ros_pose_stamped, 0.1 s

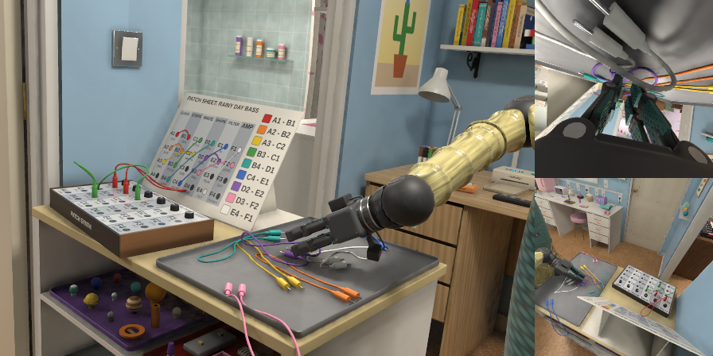R 633 -73 866, 83 19 -53, -22 98 0, 16. Base. Camera -20 678 1217, 69 -68 -23, -69 -72 8
pose: {position: {x: 0.6334, y: -0.0729, z: 0.8663}, orientation: {x: -0.095, y: 0.869, z: 0.056, w: 0.482}}
gripper: {position: 0.0160}
base: {forward: 0.0000, left: 0.0000, turn_left: 0.000}

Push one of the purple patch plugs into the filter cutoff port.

pose: {position: {x: 0.6336, y: -0.0719, z: 0.8576}, orientation: {x: -0.096, y: 0.869, z: 0.055, w: 0.482}}
